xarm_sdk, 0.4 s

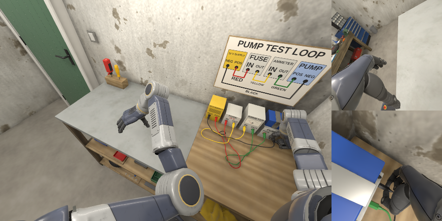R 465 -635 32, 28 22 -94, -49 -80 -33, 0, tips 18 36 106, 19 57 109, 7 45 63, -10 43 56, -22 42 51. L 498 113 196, 1 -1 -100, -3 -100 1, 96, tips 15 12 123, 21 -106 124, 4 -106 125, -13 -107 122, -28 -104 102. Base. Camera 113 -7 687, 70 -4 -72, -6 -100 0
right.set_servo_cartesian([464.7, -635.4, 31.8, -160.4, -6.8, -33.9])
right.set_gripper_position(4)
right.move_thumb(17.8, 35.5, 105.9)
right.move_index(18.5, 56.6, 109.0)
right.move_middle(6.5, 45.3, 62.8)
right.move_ring(-10.4, 43.4, 55.9)
right.move_little(-22.3, 41.9, 50.8)
left.set_servo_cartesian([498.1, 113.2, 196.3, 179.7, -0.3, -1.7])
left.set_gripper_position(850)
left.move_thumb(15.0, 12.0, 123.1)
left.move_index(21.1, -105.7, 124.2)
left.move_middle(4.0, -106.2, 125.3)
left.move_ring(-12.6, -106.9, 121.5)
left.move_little(-28.1, -104.4, 102.2)
base.move(0.0, 0.0, 0.0)

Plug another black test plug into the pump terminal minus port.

right.set_servo_cartesian([472.5, -637.8, 32.7, -160.5, -7.0, -33.8])
right.set_gripper_position(2)
right.move_thumb(20.9, 58.1, 90.9)
right.move_index(23.7, 33.5, 90.8)
right.move_middle(6.5, 45.4, 62.7)
right.move_ring(-10.7, 42.8, 56.5)
right.move_little(-22.0, 41.9, 50.7)
left.set_servo_cartesian([498.8, 112.7, 196.1, 179.7, -0.3, -1.7])
base.move(0.1, -0.1, 0.0)
